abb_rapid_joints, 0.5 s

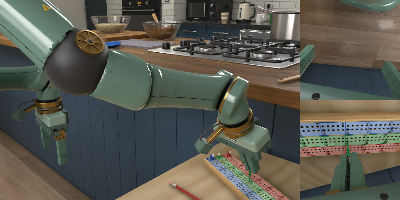R joints 36 36 -26 53 60 -57 14, 583 -462 57, 47 -3 -88, 6 100 0, 4. L joints 14 -4 -55 87 43 -116 94, 282 -39 20, 0 0 -100, 0 100 0, 110. Torso joints 359. Camera 42 -808 400, 57 77 -30, 80 -60 -1
T_ROB_R: MoveAbsJ [36.4,35.9,-25.7,53.0,59.5,-56.7,14.0], vmax, fine, tool0;
T_ROB_R: g_MoveTo 3.5;
T_ROB_L: MoveAbsJ [13.8,-3.7,-55.1,87.0,43.0,-116.0,94.1], vmax, fine, tool0;
T_ROB_L: g_MoveTo 110.0;
Set_torso [359.2];

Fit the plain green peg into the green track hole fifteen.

T_ROB_R: MoveAbsJ [37.7,34.8,-26.2,50.0,59.4,-56.2,12.1], vmax, fine, tool0;
T_ROB_R: g_MoveTo 0.0;
